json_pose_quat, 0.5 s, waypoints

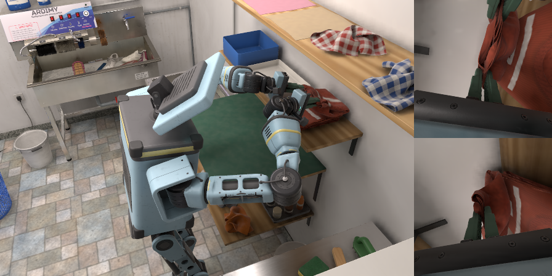R 606 -82 1336, 95 19 -24, -24 0 -97, 8. L 602 24 1337, 95 -22 -23, -24 0 -97, 6. Base. Camera -113 -1012 2092, 22 74 -64, 95 -32 -5
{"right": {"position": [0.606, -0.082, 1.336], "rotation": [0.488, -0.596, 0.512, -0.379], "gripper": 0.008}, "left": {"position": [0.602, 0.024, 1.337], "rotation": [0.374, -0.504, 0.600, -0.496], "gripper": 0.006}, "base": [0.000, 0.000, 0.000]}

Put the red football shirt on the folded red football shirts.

{"right": {"position": [0.585, -0.082, 1.306], "rotation": [0.497, -0.590, 0.502, -0.391], "gripper": 0.006}, "left": {"position": [0.581, 0.025, 1.307], "rotation": [0.386, -0.494, 0.591, -0.507], "gripper": 0.005}}
